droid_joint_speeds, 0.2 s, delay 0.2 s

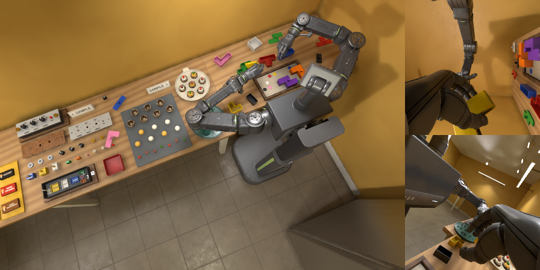R joints 99 55 -92 101 163 -78 -67, 387 -119 1077, -39 38 -84, -28 82 50, 28, tips 13 20 105, 18 60 106, 4 60 105, -7 27 56, -16 28 53. L joints 75 66 -85 140 48 -2 -19, 400 23 1033, 67 -60 -43, 39 78 -48, 33, tips 14 -14 106, 18 -60 104, 3 -59 104, -7 -28 56, -16 -28 52. Torso joints 660. Base. Camera -194 542 2175, 28 -6 -96, -37 -93 -5

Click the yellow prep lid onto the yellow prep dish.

[-0.79, -0.18, 0.81, -0.06, -0.10, 0.42, 0.47, 0.65, 0.000, 0.000, 0.000, 0.000, 0.000, 0.000, 0.000, 0.000, 0.000, 0.000, 0.000, 0.000, 0.000, 0.000, 0.000, -0.17, -0.34, -0.05, -0.37, -0.48, 0.70, -0.52, 0.59, -0.005, 0.002, 0.000, 0.000, -0.006, 0.003, 0.005, -0.016, 0.003, 0.000, 0.000, 0.000, 0.000, 0.000, 0.000, 0.007, 0.000, 0.000, 0.00]
